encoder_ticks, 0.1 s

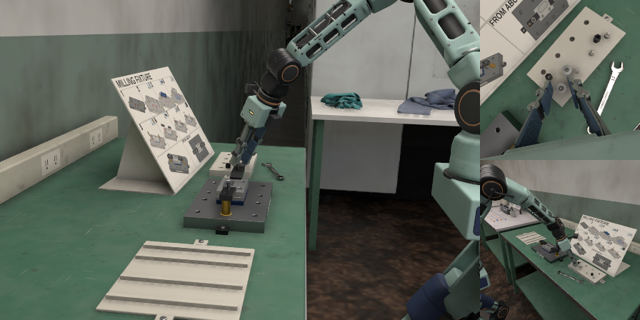R joints 59 39 47 110 -74 33 -109, 561 -249 49, 37 -26 -89, -57 -82 0, 34. Torso joints 322. Base. Camera 413 1092 387, 11 -96 -25, -99 -12 3
2719,2493,2586,3296,1211,2429,808,34,322,0,0,2048

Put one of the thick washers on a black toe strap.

2718,2493,2585,3296,1211,2428,808,11,322,0,0,2048
